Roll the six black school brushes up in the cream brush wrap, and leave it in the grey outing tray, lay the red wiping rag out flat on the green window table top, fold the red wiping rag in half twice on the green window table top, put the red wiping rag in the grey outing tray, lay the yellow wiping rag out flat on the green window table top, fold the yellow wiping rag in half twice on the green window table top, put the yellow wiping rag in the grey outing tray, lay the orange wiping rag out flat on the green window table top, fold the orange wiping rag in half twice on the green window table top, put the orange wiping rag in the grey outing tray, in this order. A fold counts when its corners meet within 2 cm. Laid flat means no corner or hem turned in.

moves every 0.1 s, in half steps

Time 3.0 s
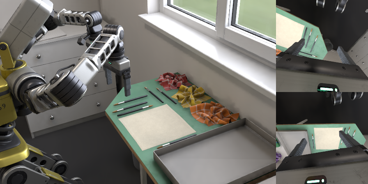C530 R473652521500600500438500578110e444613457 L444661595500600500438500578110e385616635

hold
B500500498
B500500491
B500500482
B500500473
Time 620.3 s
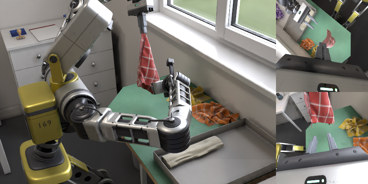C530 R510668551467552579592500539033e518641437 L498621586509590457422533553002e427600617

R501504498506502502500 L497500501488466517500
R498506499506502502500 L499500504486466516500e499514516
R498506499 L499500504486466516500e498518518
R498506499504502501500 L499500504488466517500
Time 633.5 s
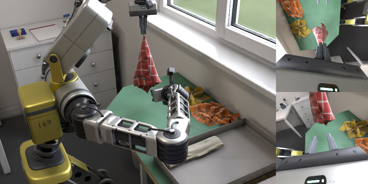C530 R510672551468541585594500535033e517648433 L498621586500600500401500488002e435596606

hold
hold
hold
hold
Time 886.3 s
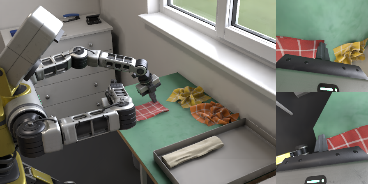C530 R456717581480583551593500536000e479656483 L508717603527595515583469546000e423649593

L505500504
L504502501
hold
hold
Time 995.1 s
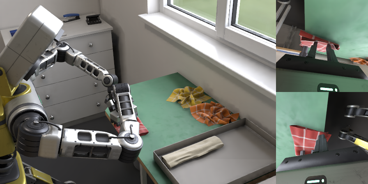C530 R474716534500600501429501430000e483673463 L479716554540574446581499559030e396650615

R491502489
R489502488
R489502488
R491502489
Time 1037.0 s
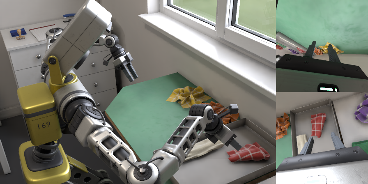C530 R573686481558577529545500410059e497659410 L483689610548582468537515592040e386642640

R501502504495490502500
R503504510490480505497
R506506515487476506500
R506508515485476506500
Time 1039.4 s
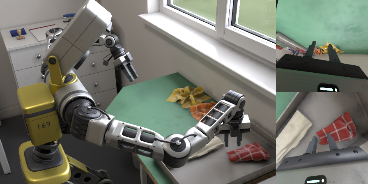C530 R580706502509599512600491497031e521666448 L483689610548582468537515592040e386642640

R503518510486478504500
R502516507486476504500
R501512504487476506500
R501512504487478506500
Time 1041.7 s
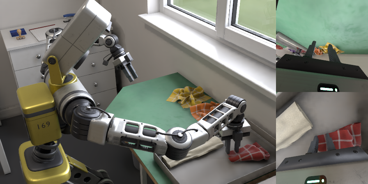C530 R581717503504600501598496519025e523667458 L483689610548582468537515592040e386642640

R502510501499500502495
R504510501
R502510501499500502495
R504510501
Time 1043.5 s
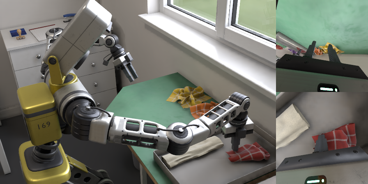C530 R584714504503600500598497519000e524665462 L483689610548582468537515592040e386642640

R502474501
R500478500
R499484502
R499490502
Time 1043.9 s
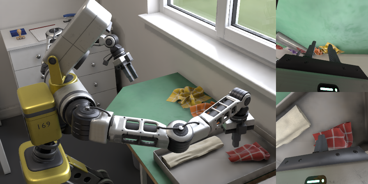C530 R584709504503600500598497519000e524663462 L483689610548582468537515592040e386642640

hold
R500500500
hold
R500502500500500500510
R498506499501500498500
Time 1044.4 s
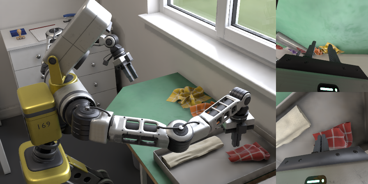C530 R584709504503600501598497519010e524663462 L483689610548582468537515592040e386642640

R494510498501500496517
R492514497502502494500
R494514498503502492510
R494514498501500492500
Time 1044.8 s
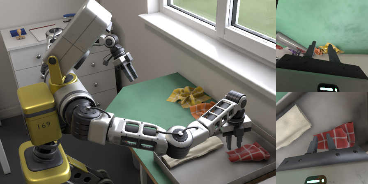C530 R582712504508600502598492518029e523665458 L483689610548582468537515592040e386642640

R494512498
R494514498501500498500
R498514499
R500516500
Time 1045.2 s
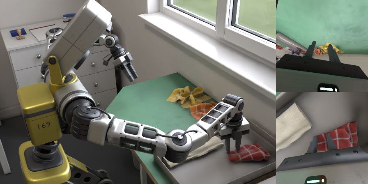C530 R582715504510600502598490518029e522667455 L483689610548582468537515592040e386642640

R500518500
R500518500
R500514500
R500514500
hold
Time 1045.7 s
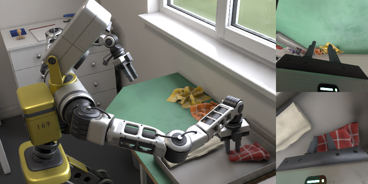C530 R582716504510600502598490518029e522668455 L483689610548582468537515592040e386642640

hold
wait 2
R502514501500500500494
R504514501500500500490
R508514501
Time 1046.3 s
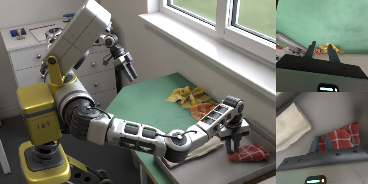C530 R581717504509600502598491518020e522668456 L483689610548582468537515592040e386642640

R508514501501500498495
R509514499
R508514501
hold
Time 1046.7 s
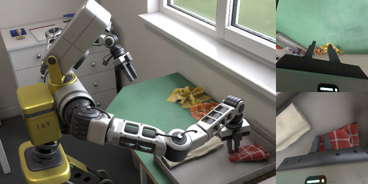C530 R582717504509600502598490518016e522668457 L483689610548582468537514592040e386642640

R506514500
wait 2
R504510499500500500496
R504508499500500500490
R504508499500500500493
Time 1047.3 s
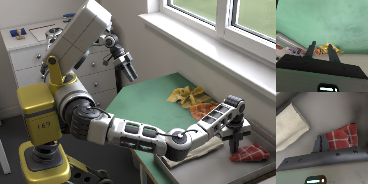C530 R583717504509600502598490518004e523667457 L483689610548582468537515592040e386642640

hold
R504508499
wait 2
R503506499
R503500499
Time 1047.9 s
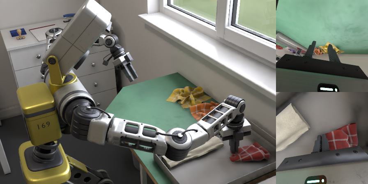C530 R583716504509600502598490518004e523667457 L483689610548582468537515592040e386642640

R503492499
R502480501501500498495
R502470501
R502468501
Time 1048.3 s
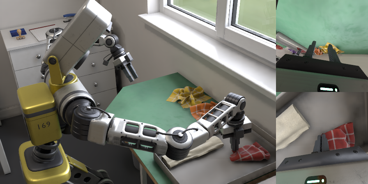C530 R584713504510599502598490518002e523666457 L483689610548582468537515592040e386642640

R502472501
R501476503
R499480502
R500490500
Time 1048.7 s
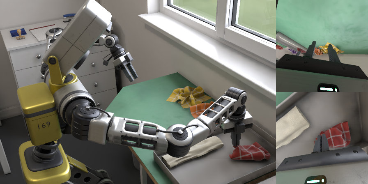C530 R584708504510599502598490518002e523663457 L483689610548582468537515592040e386642640

hold
R500500500
hold
R500498500499500502500
R501486498499500504500
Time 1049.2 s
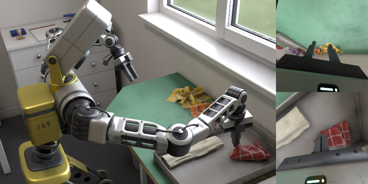C530 R584707504510599502598490518002e523663458 L483689610548582468537515592040e386642640

R499472496499500508500
R499464496501500509500
R500464494499500508500
R499462491502498501500
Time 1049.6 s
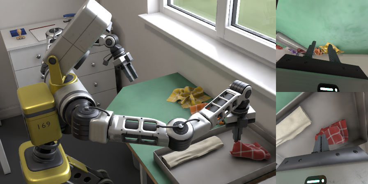C530 R584700503504600502598496518002e524659460 L484689610548582468537515592040e386642640

R499458491504496493500
R498454489506494489500
R496452488505494487500
R494452487505494487500
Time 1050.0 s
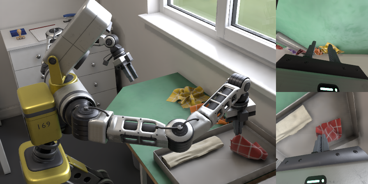C530 R583691501511599506597488522002e524657454 L484689610548582468537515592040e386642640

R493452489506492487500
R492450491506492487500
R490448492505492487500
R487446494505490487500
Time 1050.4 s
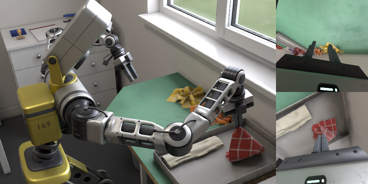C530 R582680499521597510594477526002e522654447 L484689610548582468537515592040e386642640

R486444493505488485500
R484444492505488485500
R482442490505488485500
R480440489506486483500
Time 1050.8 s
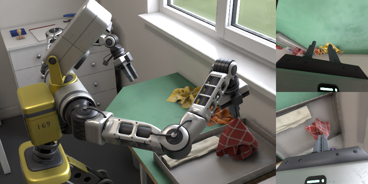C530 R578668497530594516588466533002e520651441 L484689610548582468537515592040e386642640

R480440491506484483500
R480442491505484485500
R482442492505486485500
R482442492505486485500
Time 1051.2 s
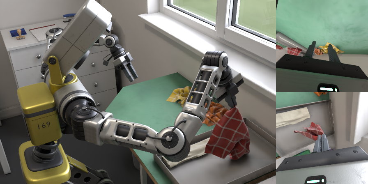C530 R574655495539589524579454541002e518649435 L484689610548582468537515592040e386642640

R483440494505486485500
R484438497503486486500
R484436499503488486500
R481438500505488485500
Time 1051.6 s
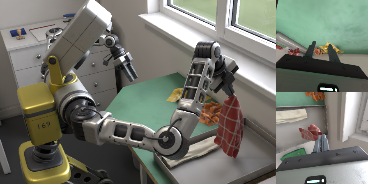C530 R570642494546583531569445547002e516645433 L484689610548582468537515592040e386642640

R481440500505486485500
R482444502503486486500
R481448506503486486500
R478456507502486488500
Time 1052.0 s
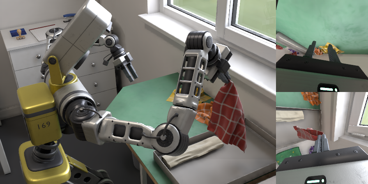C530 R566630495551577538558437552002e516642433 L484689610548582468537515592040e386642640

R478464507502486488500
R477472511501486490500
R475476517501486490500
R470480526501486492500
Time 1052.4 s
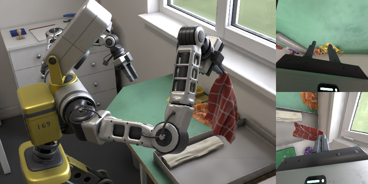C530 R561623497553573544547432556002e515641433 L484689610548582468537515592040e386642640

R468482533501484492500
R464484538501484492500
R463486540503484492500
R464490545500486494500
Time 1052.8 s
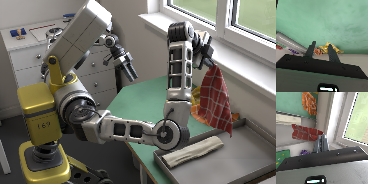C530 R554620505552569550536429560002e516640435 L483689610548582468537515592040e386642640

R466494545499486496500
R465498547499488496500
R466500545499488496500
R467500548498488495500
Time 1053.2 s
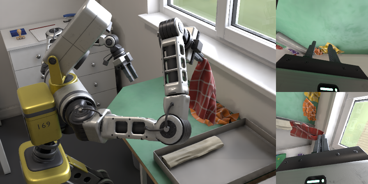C530 R546619515549568555528428564002e518638440 L483689610548582468537515592040e386642640

R466500550497488497500
R465500552497488497500
R465500552499488496500
R465502554499488496500
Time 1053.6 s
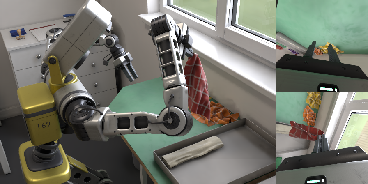C530 R539619525546567558520429567002e520636447 L483689610548582468537515592040e386642640

R464502555499488497500
R465502560497490497500
R464504562498490495500
R464506562499490496500
